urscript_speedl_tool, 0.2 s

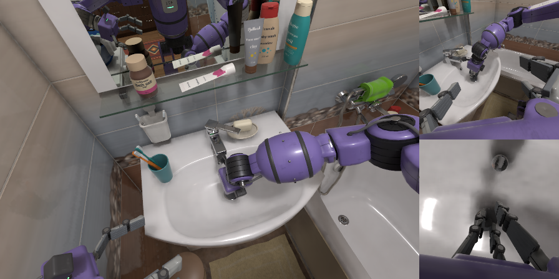R 14 707 354, -9 96 28, 95 0 32, 16. L -130 394 88, 72 42 56, 68 -25 -69, 128. Camera 1541, -7 76 64, 100 10 0

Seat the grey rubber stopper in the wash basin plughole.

speedl(in_tool([-0.002, 0.000, 0.009, 0.00, 0.00, 0.00]), a=5) # right
rq_move(231) # right
speedl(in_tool([0.000, 0.000, 0.000, 0.00, 0.00, 0.00]), a=5) # left
rq_move(0) # left
